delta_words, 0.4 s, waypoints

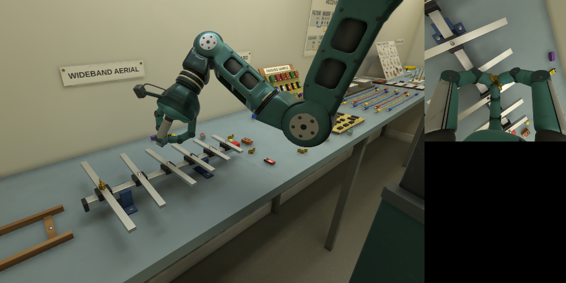R -117 261 539, -39 91 17, 30 -5 95, 8, tips 0 -13 136, 13 7 136, -8 5 136. Base. Camera 368, 0 44 90, 100 0 0

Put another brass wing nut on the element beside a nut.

R left 42 down 16 near 74 tipnear 11 cw 21 tipright 18 close 8t500504497i491495493m506498497 B500500500
